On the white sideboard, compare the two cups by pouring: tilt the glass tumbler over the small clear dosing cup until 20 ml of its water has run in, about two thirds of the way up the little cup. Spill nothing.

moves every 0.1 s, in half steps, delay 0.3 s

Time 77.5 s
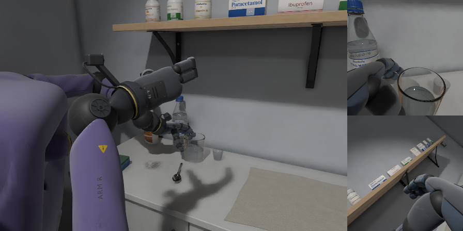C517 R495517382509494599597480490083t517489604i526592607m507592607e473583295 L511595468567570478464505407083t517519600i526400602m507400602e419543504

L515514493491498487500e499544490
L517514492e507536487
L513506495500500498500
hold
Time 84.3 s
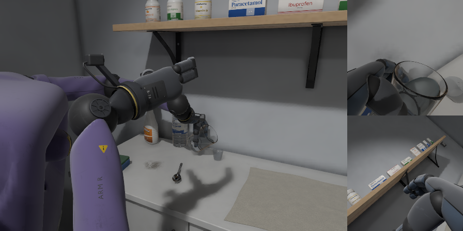C517 R495517382509494599597480490083t517489604i526592607m507592607e473583295 L523592476516598507456513411068t517507605i526423607m507423607e438541488

hold
hold
hold
hold
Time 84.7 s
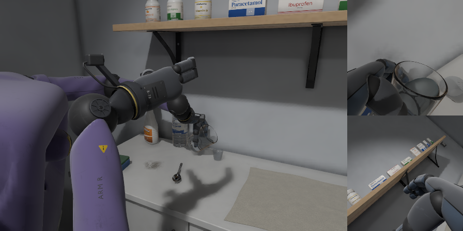C517 R495517382509494599597480490083t517489604i526592607m507592607e473583295 L523592476516598507456513411068t517507605i526423607m507423607e438541488

hold
hold
L502496496502500502500t501474503
L507498493504502504500
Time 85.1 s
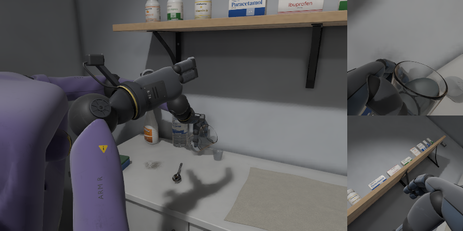C517 R495517382509494599597480490083t517489604i526592607m507592607e473583295 L523592476516598507456513411068t517507605i526423607m507423607e438541488

L509498491505502507500
L509498491507502507500
L507498493505500507500
L503498492504500504500
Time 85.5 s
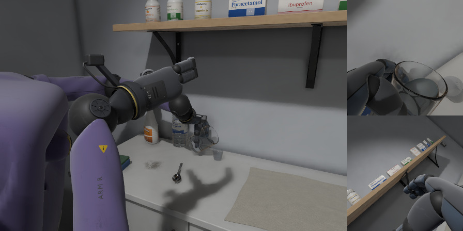C517 R495517382509494599597480490083t517489604i526592607m507592607e473583295 L525593475513599509455514412068t517507605i526423607m507423607e440541486

L500496496
hold
hold
hold
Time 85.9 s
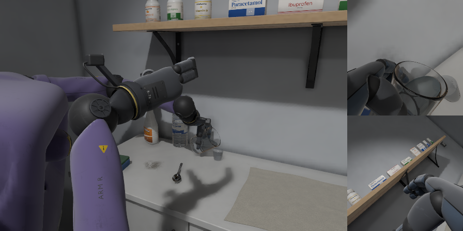C517 R495517382509494599597480490083t517489604i526592607m507592607e473583295 L526594474510599512454515412068t517507605i526423607m507423607e443542483

hold
hold
hold
hold
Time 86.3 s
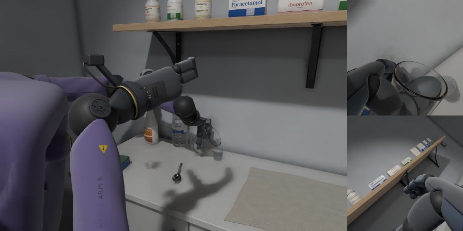C517 R495517382509494599597480490083t517489604i526592607m507592607e473583295 L526593474510599512454515412068t517507605i526423607m507423607e443542483

hold
hold
L498492500503500506500
L498490500507500511500
